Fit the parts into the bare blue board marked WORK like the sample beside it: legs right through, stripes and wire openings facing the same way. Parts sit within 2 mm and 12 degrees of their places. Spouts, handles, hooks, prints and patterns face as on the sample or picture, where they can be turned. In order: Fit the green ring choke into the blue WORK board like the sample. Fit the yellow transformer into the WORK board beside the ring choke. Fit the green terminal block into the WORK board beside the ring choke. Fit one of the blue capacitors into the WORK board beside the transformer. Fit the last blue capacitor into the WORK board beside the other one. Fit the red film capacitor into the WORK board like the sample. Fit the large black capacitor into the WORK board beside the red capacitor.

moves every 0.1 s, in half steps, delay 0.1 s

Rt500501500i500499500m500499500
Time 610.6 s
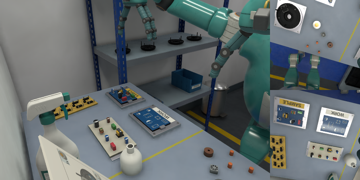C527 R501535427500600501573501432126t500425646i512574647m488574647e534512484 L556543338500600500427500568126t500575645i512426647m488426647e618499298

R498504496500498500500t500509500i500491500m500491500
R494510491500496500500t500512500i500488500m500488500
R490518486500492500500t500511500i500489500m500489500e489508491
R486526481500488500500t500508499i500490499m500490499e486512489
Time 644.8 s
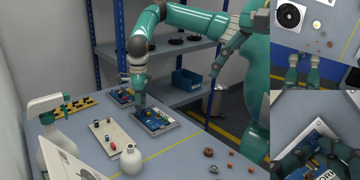C527 R503602412501600502515498599003t500489645i512512647m488506646e526523478 L556543338500600500427500568126t500575645i512426647m488426647e618499298

R498506499
R500504500
R500504500
R500504500
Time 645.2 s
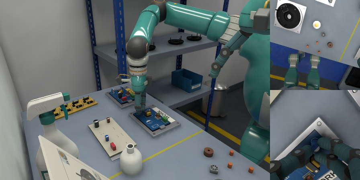C527 R503603412501600502515498599003t500489645i512512647m488506646e526523478 L556543338500600500427500568126t500575645i512426647m488426647e618499298

hold
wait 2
R500502500
Rt500502500
R500502500t500501500i500499500
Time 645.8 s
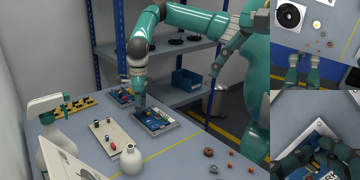C527 R503603412501600502515498599003t500489645i512512647m488506646e526523478 L556543338500600500427500568126t500575645i512426647m488426647e618499298

R500502500t500499500i500501500m500501500
Rt500498499i500502500m500503500
Rt500496500i500503500m500504500
Rt500496500i500504500m500505500
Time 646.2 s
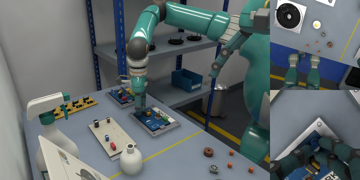C527 R503604412501600502515498599006t500488645i512514647m488507645e526523478 L556543338500600500427500568126t500575645i512426647m488426647e618499298

Ri500503500m500506500
Rt500498500i500501500m500506501
hold
Rt500499500m500503501
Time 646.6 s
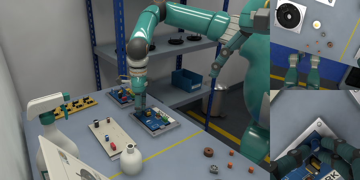C527 R503604412501600502515498599014t500484645i512517647m488514646e526522478 L556543338500600500427500568126t500575645i512426647m488426647e618499298

R500498500
R497482498500502500500
R494464491500508500500t500498500i500501500m500502500
R479462470500526500500
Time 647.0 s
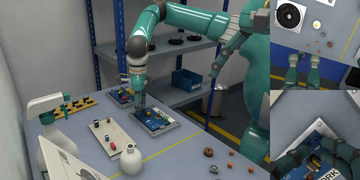C527 R502601412501600502517498599016t500483645i512517647m488516646e526523478 L556543338500600500427500568126t500575645i512426647m488426647e618499298

R461472446499544502500
R445486427501558503500
R438498418501568503500
R436506414499570502500
